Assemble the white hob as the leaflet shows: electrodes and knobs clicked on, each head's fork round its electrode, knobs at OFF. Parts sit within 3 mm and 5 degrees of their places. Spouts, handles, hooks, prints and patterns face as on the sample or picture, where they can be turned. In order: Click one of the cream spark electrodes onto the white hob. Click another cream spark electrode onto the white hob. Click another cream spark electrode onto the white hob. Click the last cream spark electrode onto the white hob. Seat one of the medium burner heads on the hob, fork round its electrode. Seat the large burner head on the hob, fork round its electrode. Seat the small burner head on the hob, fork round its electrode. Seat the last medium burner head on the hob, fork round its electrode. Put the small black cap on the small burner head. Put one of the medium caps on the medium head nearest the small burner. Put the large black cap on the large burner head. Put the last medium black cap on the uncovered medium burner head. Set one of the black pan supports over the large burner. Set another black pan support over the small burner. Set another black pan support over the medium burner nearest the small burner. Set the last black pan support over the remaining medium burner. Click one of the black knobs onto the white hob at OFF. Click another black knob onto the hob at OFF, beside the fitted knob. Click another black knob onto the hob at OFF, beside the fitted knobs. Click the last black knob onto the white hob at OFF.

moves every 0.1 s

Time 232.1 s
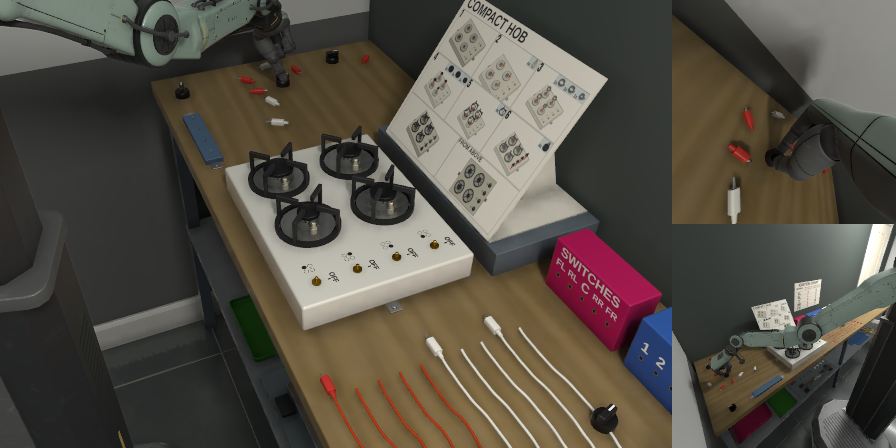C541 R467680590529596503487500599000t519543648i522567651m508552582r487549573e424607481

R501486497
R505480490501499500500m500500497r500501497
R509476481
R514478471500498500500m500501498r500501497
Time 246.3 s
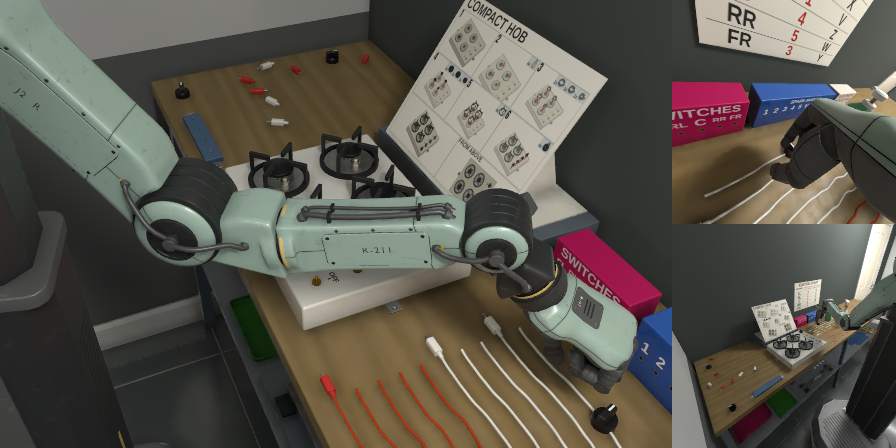C541 R574672381510598518589499454018t519530649i520582650m508553589r487549579e454624396

R510503485503518498500
R509503485503518498500
R509504485503518498500
R509504485503518498500
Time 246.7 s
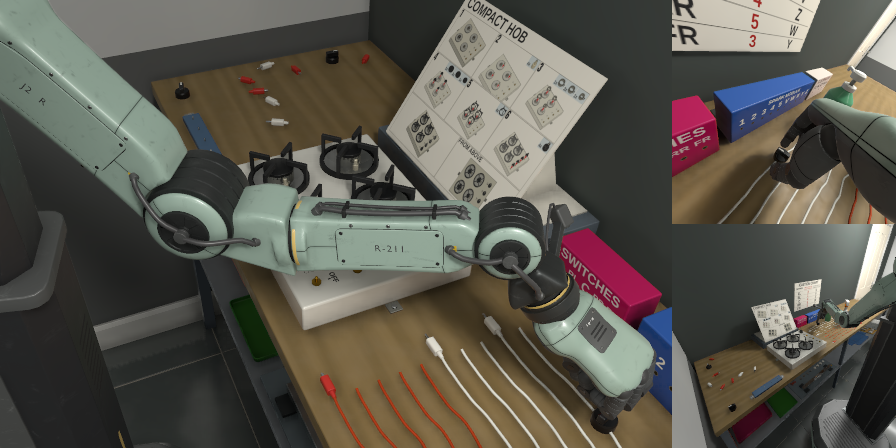C541 R579674374518596519572500431018t519530649i520582650m508553589r487549579e458621396

R508503487502516498500
R506502491501512498500
R504501495500507499500
R501501498500503500500
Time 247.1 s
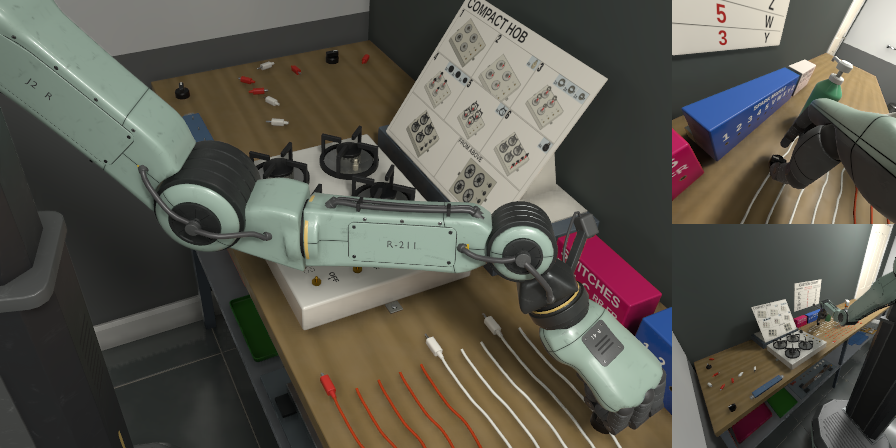C541 R581675370523596518561500421018t519530649i520582650m508553589r487549579e461618396

R500500499500501500500
hold
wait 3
R500503499t500505500i500496500
R500508498500501499500t500506500i501495500
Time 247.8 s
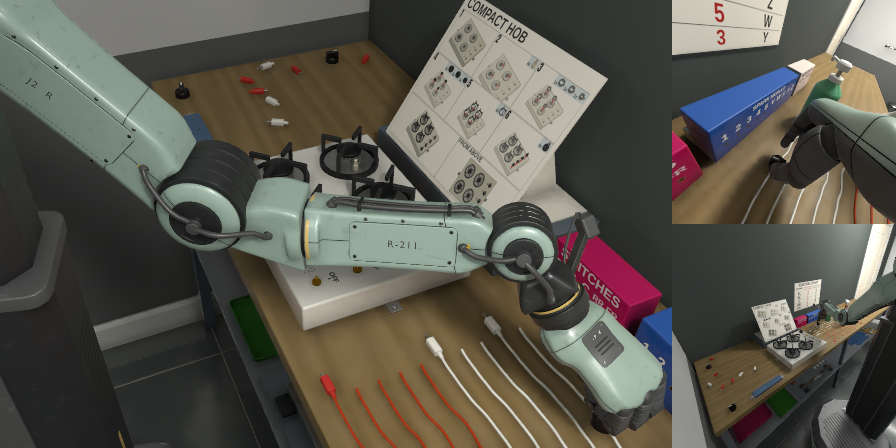C541 R581675370523596518560500420017t520531649i520581650m508553589r487549579e461618396

R500511498t500506500i501495500
R500512499t500505500i501495500
R500508499t500504500i500495500
R500502500t500504500i500495500
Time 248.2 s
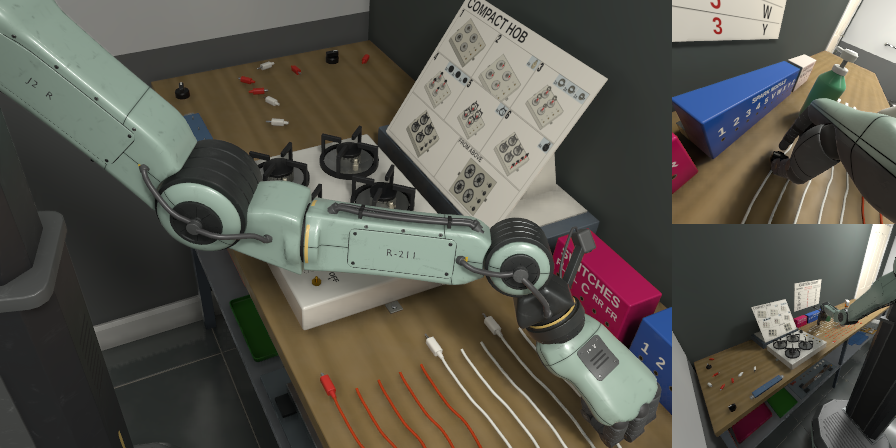C541 R581680369524595518560500420006t520538649i521575650m508553589r487549579e462617395

Rt500504500i501495500
Rt500504500i501495500
R500500500t500504500i501495500
Rt499505500i500495500
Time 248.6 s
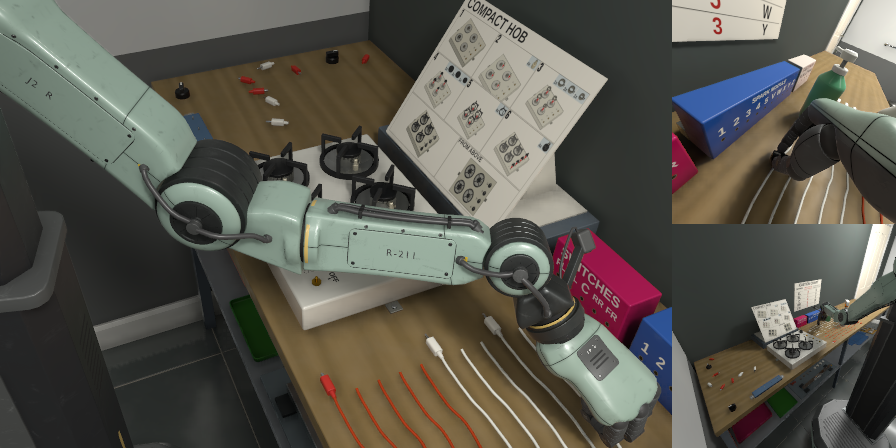C541 R581680369524595518560500420000t520542649i522569651m508553589r487549579e462617396

Rt500503499i500497499
Rt501509497i501491497m500500497r500500498
Rt502514494i503486494m500500496r500500496
Rt502515495
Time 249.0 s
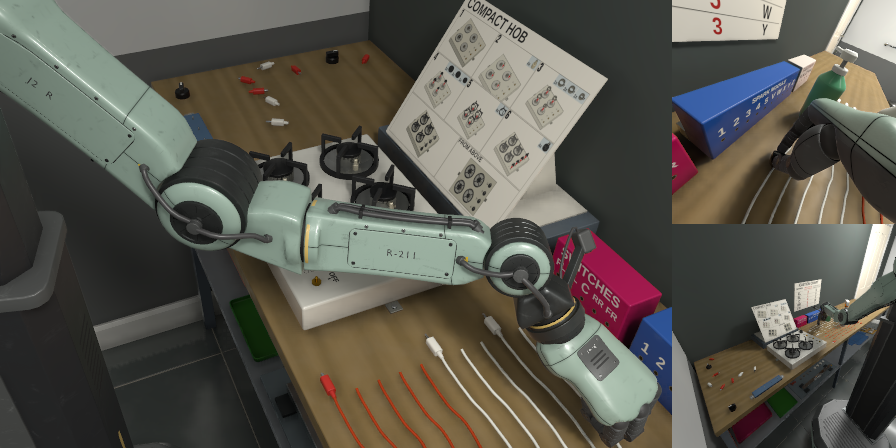C541 R581680369524595518560500420000t520543648i522568650m508553587r487549577e462617396

Rt502516495i503485494m500500496r500500497
Ri502485495m500500496r500500497
Rm500500496r500500497
R500499500t502515495m500500496r500501497
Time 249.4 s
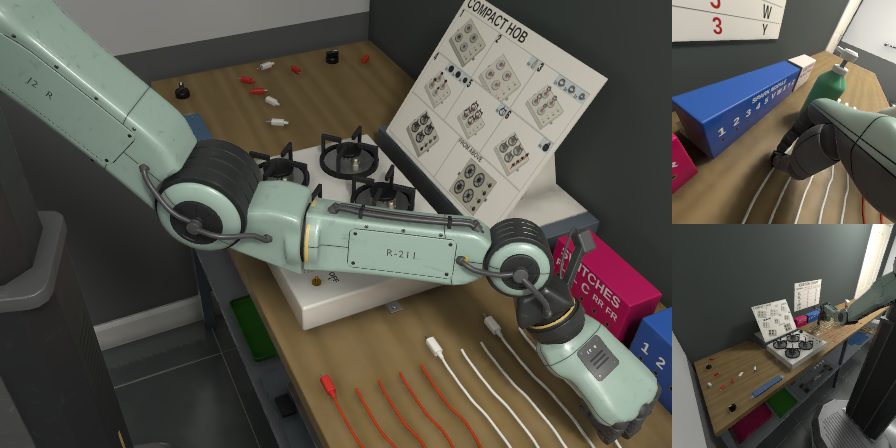C541 R581680369524595518560500420000t520544648i523568650m508553582r487549574e462617396

R500497500m500500496r500501497
R498491502
R495486504m500501497r500501497
R489480511500502500500
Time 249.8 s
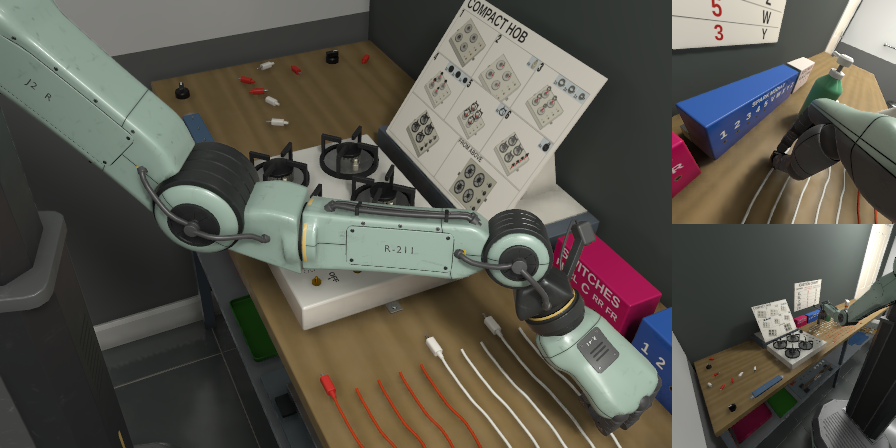C541 R580676370524595518560500420000t519544648i522568650m508553578r487550570e460619396

R481478520500503500500
R472480528499504500500r500501498
R466484534499505501500
R463489538500505501500
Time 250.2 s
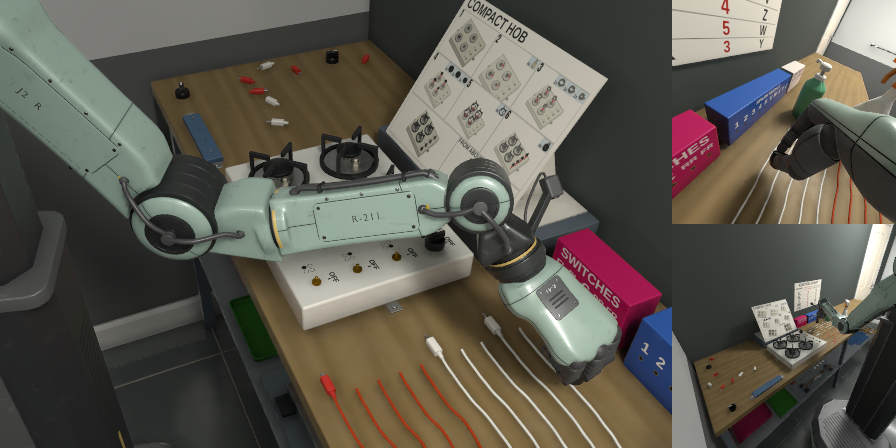C541 R569668382526595515554499416000t519544648i522568650m508554576r487551567e450628403

R461493539500505500500
R461495539500505500500
R461494539500505501500
R461494539500506501500
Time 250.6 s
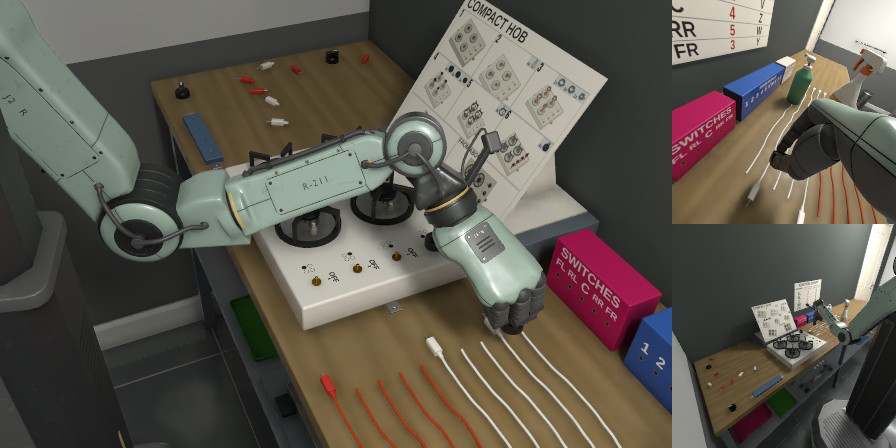C541 R554665397527595513548498413000t519544648i522568650m508554576r487551567e436636411

R461495539500506501500
R461495539500505501500
R462495539499505501500
R462496539499505501500
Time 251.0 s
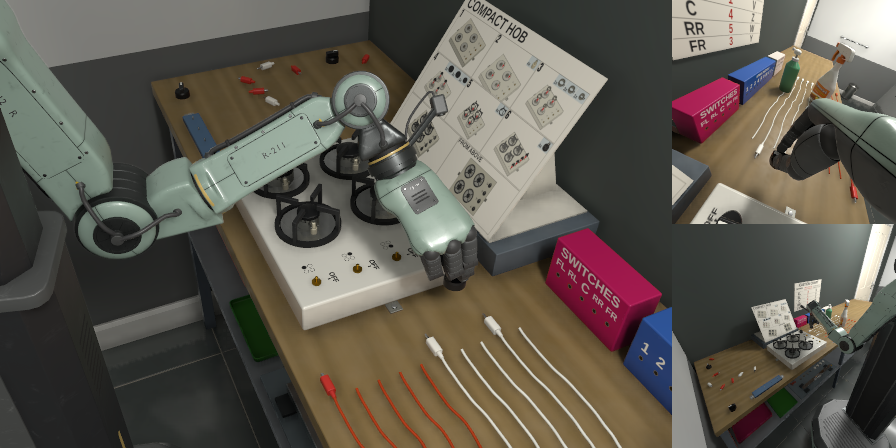C541 R535662416529595509540497408000t519544648i522568650m508554576r487551567e425640417

R463497539500505501500
R467498533500505501500t504515495
R474498526500504501500
R484499517
